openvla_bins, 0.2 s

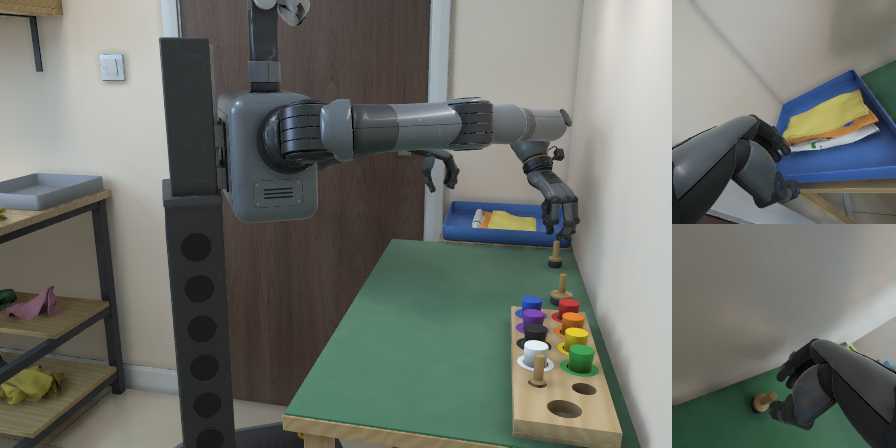R 491 15 1369, 1 97 26, 34 24 -91, 28, tips 16 24 123, 26 69 125, 6 69 125, -13 40 67. L 292 -108 1711, 17 94 29, -96 23 -17, 37, tips 17 -20 124, 26 -73 125, 6 -73 125, -15 -73 121. Base. Camera 1220, -1 -97 -26

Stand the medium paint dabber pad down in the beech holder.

129 137 130 128 128 128 74 128 128 128 128 128 128 128 128 128 128 128 128 128 128 128 128 128 128 98 128 128 128 128 128 128 128 128 128 128 128 128 128 128 128
